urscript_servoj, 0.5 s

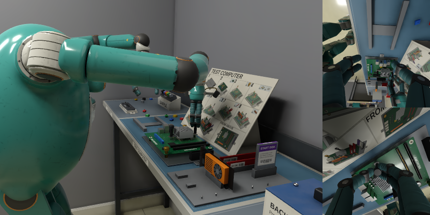R joints 86 35 -63 78 -99 95 -1, 527 -72 928, 0 0 -100, -51 -86 0, 7, tips 0 -12 145, 12 12 146, -12 12 146. L joints 80 76 -58 117 -72 74 58, 407 166 1013, 0 -38 -93, 100 0 0, 68, tips 0 43 145, 12 -42 147, -12 -42 147. Torso joints 475. Base. Camera 45 -966 1223, 35 91 -23, 94 -35 2
servoj([1.5005, 0.6104, -1.0914, 1.3618, -1.7358, 1.6570, -0.0139]) # right
rq_move(241) # right
set_thumb([0.000, -0.012, 0.145]) # right
set_index([0.012, 0.012, 0.146]) # right
set_middle([-0.012, 0.012, 0.146]) # right
servoj([1.3957, 1.3324, -1.0163, 2.0408, -1.2545, 1.2900, 1.0065]) # left
rq_move(118) # left
set_thumb([0.000, 0.043, 0.145]) # left
set_index([0.012, -0.042, 0.147]) # left
set_middle([-0.012, -0.042, 0.147]) # left
set_torso([0.475])
set_base([0.000, 0.000, 0.0000])

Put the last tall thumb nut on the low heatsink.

servoj([1.4737, 0.5991, -1.0461, 1.3624, -1.7712, 1.6860, 1.0358]) # right
rq_move(255) # right
set_thumb([0.000, -0.001, 0.140]) # right
set_index([0.012, 0.003, 0.143]) # right
set_middle([-0.012, 0.003, 0.143]) # right
servoj([1.3960, 1.3335, -1.0157, 2.0414, -1.2540, 1.2901, 1.0064]) # left
rq_move(117) # left
set_middle([-0.012, -0.043, 0.147]) # left
